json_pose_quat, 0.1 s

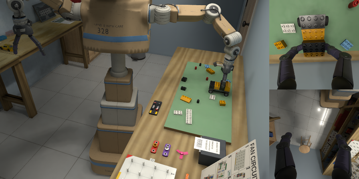R 404 -372 403, 0 0 -100, 0 100 0, 126, tips 0 -74 146, 0 74 147. L 75 702 88, 1 0 -100, -97 25 -1, 56, tips 0 36 145, 0 -37 145. Base. Camera 1374 272 892, -82 -10 -57, -12 99 0
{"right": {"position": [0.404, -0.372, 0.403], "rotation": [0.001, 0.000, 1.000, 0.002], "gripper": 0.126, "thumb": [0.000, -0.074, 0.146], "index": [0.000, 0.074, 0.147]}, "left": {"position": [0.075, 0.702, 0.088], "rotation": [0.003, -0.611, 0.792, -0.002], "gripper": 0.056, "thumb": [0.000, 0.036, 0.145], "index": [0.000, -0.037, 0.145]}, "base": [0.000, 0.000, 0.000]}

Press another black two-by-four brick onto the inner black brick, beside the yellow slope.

{"right": {"position": [0.404, -0.370, 0.404]}, "left": {"rotation": [0.001, -0.610, 0.792, -0.004], "gripper": 0.041, "thumb": [0.000, 0.011, 0.138], "index": [0.000, 0.000, 0.134]}}
